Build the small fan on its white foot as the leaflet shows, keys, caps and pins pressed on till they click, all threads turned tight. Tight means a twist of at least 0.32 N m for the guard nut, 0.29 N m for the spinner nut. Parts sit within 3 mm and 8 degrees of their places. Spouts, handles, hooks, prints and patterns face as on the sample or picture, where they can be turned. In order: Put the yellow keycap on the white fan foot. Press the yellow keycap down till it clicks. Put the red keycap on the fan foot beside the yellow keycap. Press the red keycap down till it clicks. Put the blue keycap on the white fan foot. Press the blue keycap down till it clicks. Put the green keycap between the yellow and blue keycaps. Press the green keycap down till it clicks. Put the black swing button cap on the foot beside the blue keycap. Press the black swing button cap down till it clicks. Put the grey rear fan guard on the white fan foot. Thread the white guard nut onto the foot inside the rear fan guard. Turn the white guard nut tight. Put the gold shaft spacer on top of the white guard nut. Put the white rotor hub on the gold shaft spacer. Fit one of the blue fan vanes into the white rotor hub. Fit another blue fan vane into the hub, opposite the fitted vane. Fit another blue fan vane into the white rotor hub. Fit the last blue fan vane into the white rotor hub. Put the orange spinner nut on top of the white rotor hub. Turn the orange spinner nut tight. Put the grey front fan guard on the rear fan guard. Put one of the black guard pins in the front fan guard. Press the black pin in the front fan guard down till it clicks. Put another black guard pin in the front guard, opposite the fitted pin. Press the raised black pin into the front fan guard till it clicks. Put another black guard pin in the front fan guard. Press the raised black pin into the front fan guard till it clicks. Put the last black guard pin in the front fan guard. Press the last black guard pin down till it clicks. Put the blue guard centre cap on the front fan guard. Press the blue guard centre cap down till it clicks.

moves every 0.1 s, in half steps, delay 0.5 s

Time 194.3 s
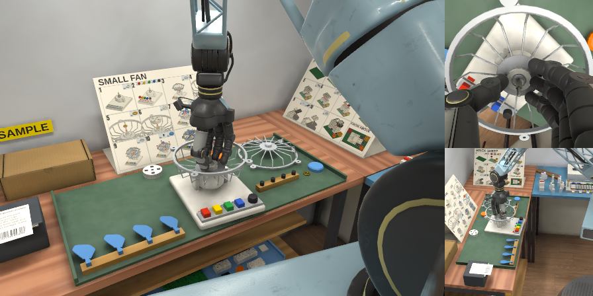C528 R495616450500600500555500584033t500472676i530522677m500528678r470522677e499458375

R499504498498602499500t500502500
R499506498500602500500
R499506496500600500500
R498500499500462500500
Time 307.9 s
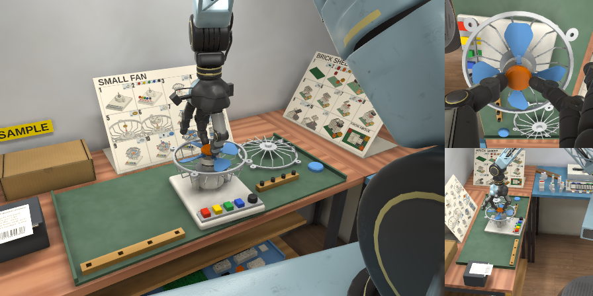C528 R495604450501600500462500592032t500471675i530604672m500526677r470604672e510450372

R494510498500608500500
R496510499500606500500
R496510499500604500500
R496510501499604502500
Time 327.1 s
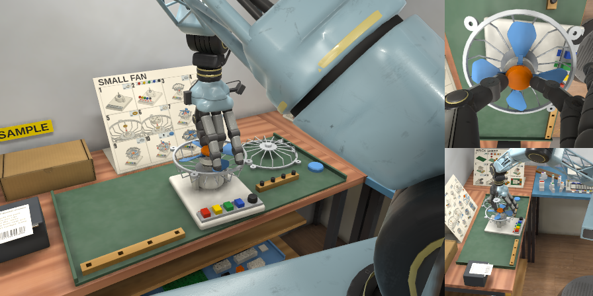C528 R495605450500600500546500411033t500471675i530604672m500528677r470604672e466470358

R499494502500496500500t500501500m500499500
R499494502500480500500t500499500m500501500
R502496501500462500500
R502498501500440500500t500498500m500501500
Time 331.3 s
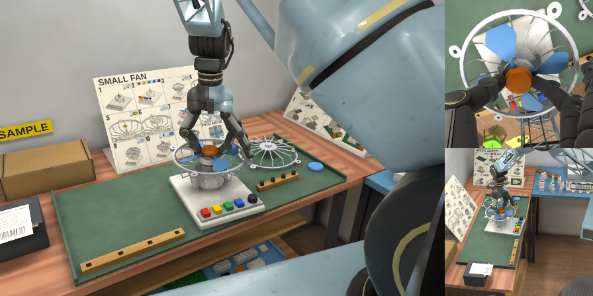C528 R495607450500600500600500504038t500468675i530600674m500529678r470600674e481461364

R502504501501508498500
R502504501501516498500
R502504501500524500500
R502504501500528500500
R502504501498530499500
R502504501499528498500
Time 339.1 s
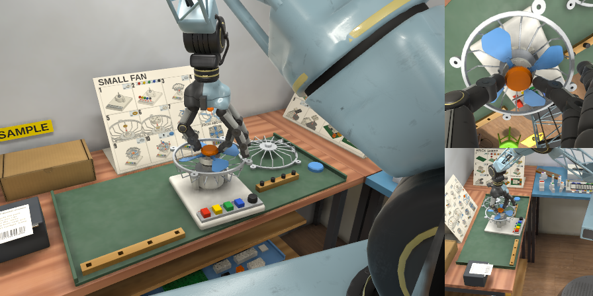C528 R495605450504600500599496487045t500465675i530598675m500533678r470598674e476462361

R500496500499500504500
R502490501500500506500r500504496
R502490501500500506500
hold
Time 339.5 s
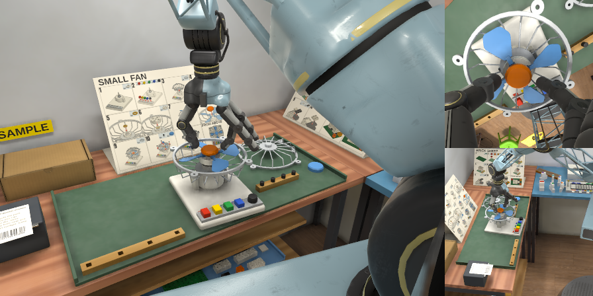C528 R495603450504600500599496487055t500460676i530617663m500538678r470620662e477461360

hold
hold
hold
Rt500496502m500504502
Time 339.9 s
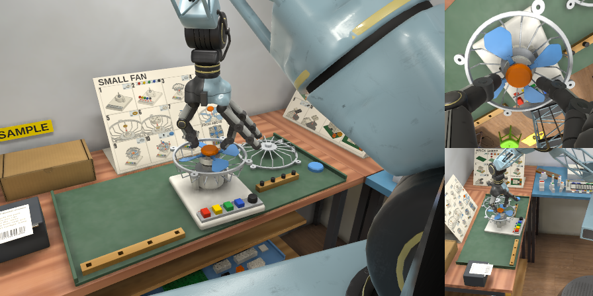C528 R495602450502600500599498487055t500460676i530624657m500538678r470624658e478460360

Rt500481505m500519504
Rt500466505m500537504
Rt500456499m500540500
Rt500463496m500534496
Rt500475494
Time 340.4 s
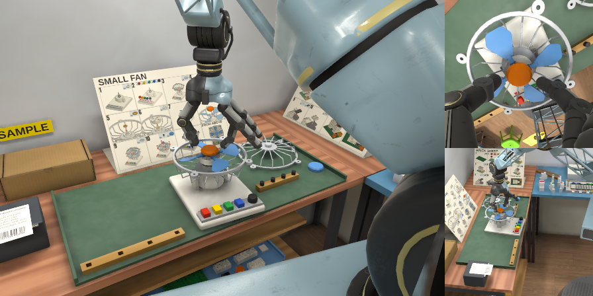C528 R495602450500600500599500487055t500460676i530624657m500538678r470624657e479459361

Rt500489496
hold
Rt500498499
R502492501
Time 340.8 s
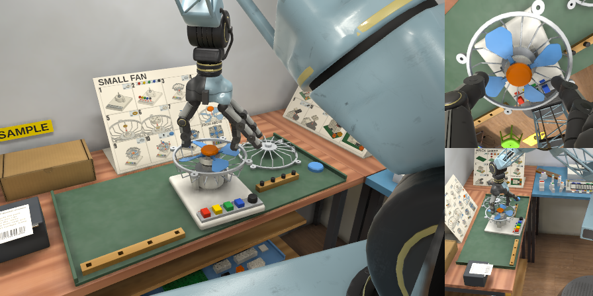C528 R495602450500600500599500487117t500431681i530624657m500571682r470624657e479459361

R502480501t500501500
R509468511t500505500m500497500
R522464525500502500500t500508500m500493500
R542472546500504500500t500510500m500490500
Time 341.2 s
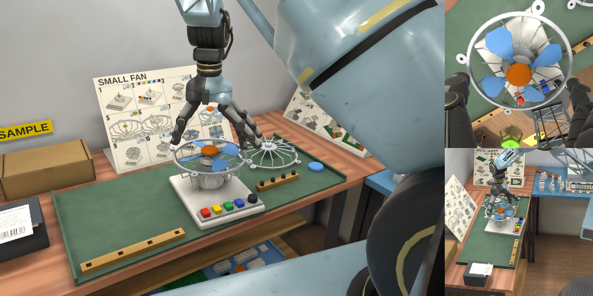C528 R495602450500600500599500487152t500409676i530624657m500590678r470624657e479459361

R558484562500506500500t500511500m500490500
R566496572500506500500t500510500m500490500
R568500577500506500500m500490499e527538561
R570504578500506500500t500505499m500490499e531540564
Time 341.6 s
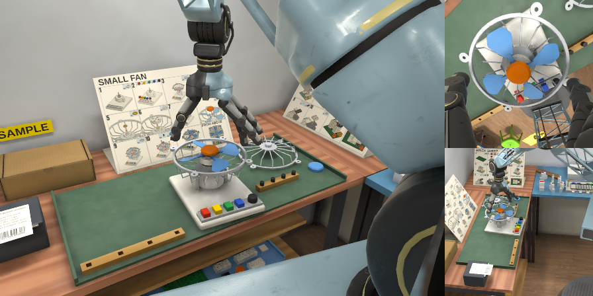C528 R495598451500600500599500487152t500410676i530624657m500589678r470624657e480458360

R571508576502506501500t500505499m500490499e535542565
R570514578502506501500t500507500m500490500e539544564
R569518575502506501500t500508500m500489500e541550565
R567526575502508501500t500509500m500489500e541556563
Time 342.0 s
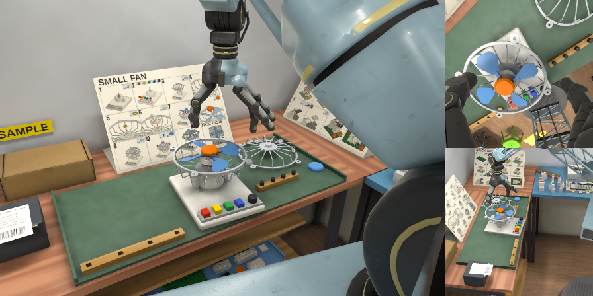C528 R506594462500600500599499483131t500422676i530624657m500576679r470624657e485461368

R566536572502508501500t500509500m500489500
R559550566502506501500t500508500m500489499
R555562561502506501500t500508500m500488493
R544570547502506501500t500509500m500488488
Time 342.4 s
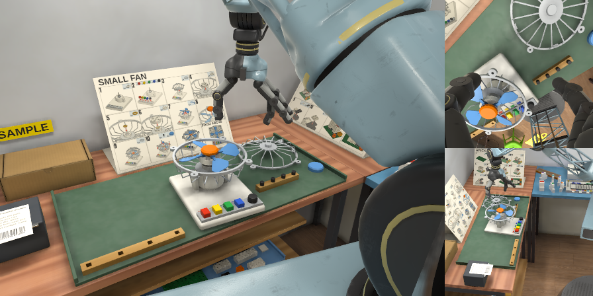C528 R520596478500600499598500479112t500428676i530624657m500564678r470624657e492470381

R531576535502506501500t500509500m500489485
R518570522t500509500m500490489
R509560511502504499500t500509496m500490494
R503542505t500511491m500490498
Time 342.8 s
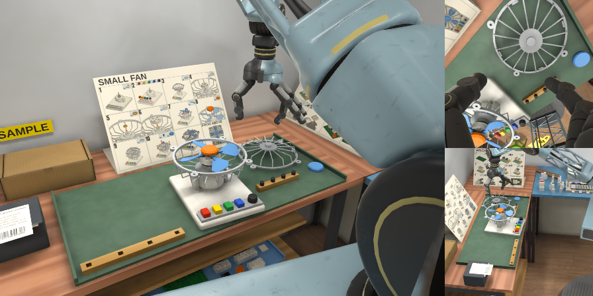C528 R534603493500600499597500474090t500438676i530624657m500550678r470624657e501483394

R500528500t500511486m500494499
R502512501t500511485m500496499
Rt500510490
R500500500t500508495
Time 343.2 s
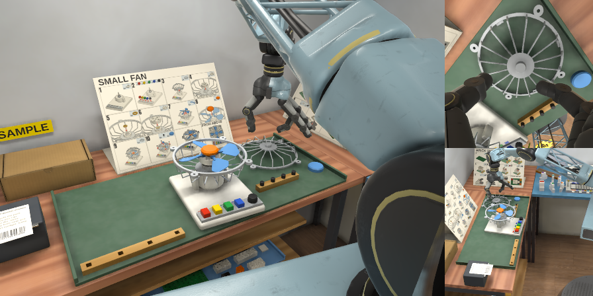C528 R541618501500600499596500471064t500447676i530624657m500535662r470624657e508496403

Rt500507498m500499500
Rt500506500
Rt500496502m500497499
Rt500502499i500496503m500492497r500495504
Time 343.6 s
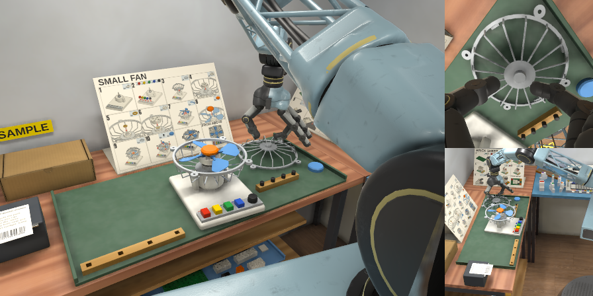C528 R542625502500600500595500470041t500461663i530624657m500526660r470624657e508500405

Rt500501500i500501500m500500501r500501500
Rt500505498i500498502m500497499r500498502
Rt500503501i500502499m500504502r500502498
Rm500503501r500501499
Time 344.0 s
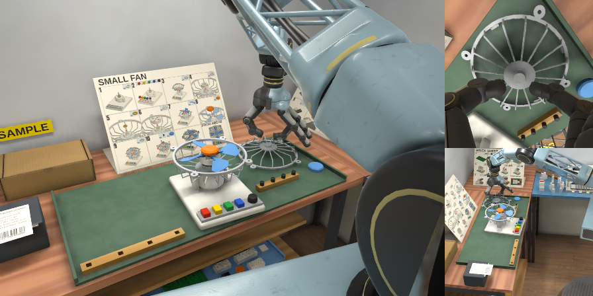C528 R542625502500600500595500470031t500470657i530624657m500525660r470624657e508500405

Rt500501501
hold
hold
R501508498
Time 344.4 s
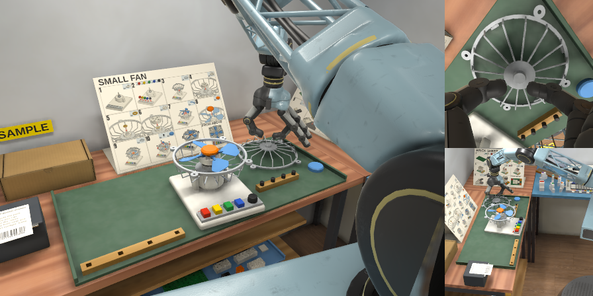C528 R542625502500600500595500470026t500472657i530623658m500521659r470623658e508500405

R503520497
R503532497
R501536498
R500528500e496520505
R500516500e496514505
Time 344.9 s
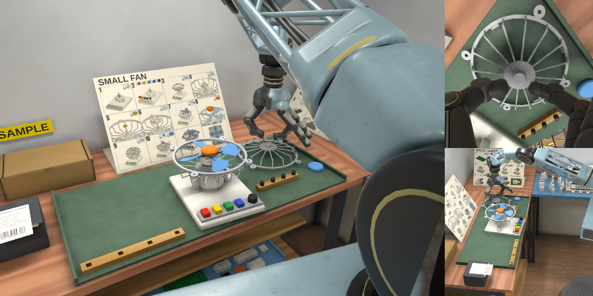C528 R542625502500600500595500470028t500473658i530625657m500524660r470625657e508500405

R500506500e498506501
hold
Rt500502500m500499500
Rt500505500m500495500
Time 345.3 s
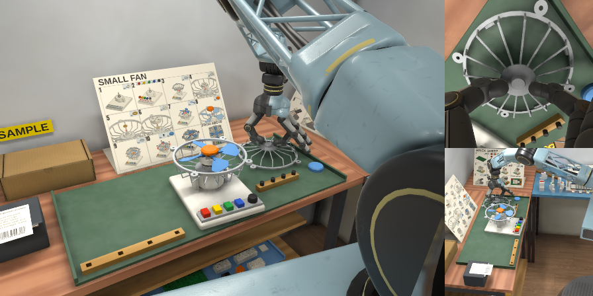C528 R542631501500600500595500470028t500473658i530625657m500524660r470625657e508503406

hold
Rt500504500
Rt500503500m500500501
Rt500501499m500496498r500499501
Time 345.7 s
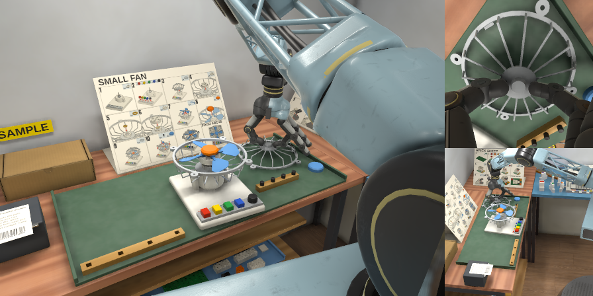C528 R542632501500600500595500470028t500473658i530625657m500524660r470625657e508504406

Rt500507496i500496503m500485493r500495505
Rt500513492i500493506m500476486r500493506
Rt500514492i500492506m500475485r500493506
Rt500515492i500492506m500476486r500492506
Ri500492506m500475486r500492506
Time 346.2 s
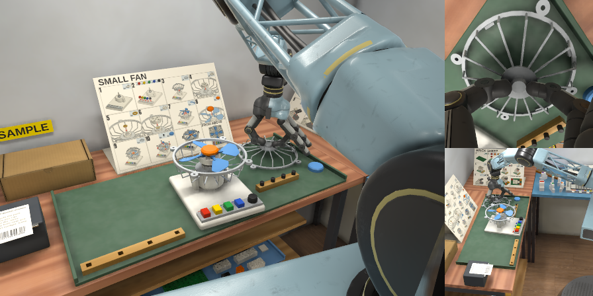C528 R542632501500600500595500470019t500478658i530625657m500521660r470625657e508504406

R500502500t500516492i500492505m500474485r500492506
Ri500492505r500492505
R500500500i500492505r500492505
R501490498i500492505r500493504
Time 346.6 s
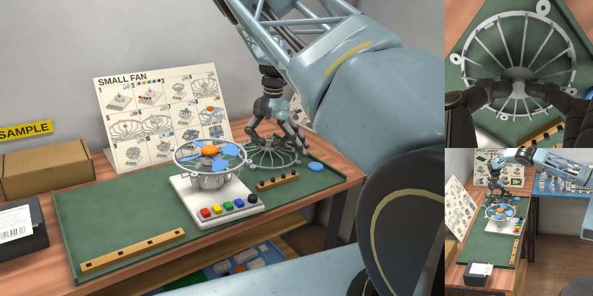C528 R542633501500600500595500470016t500479657i530617663m500518659r470618663e508505407

R499474498i500492505r500493504
R499452498500498500500i500493504
R495434494500496500500
R490416486500494500500m500474483r500497501
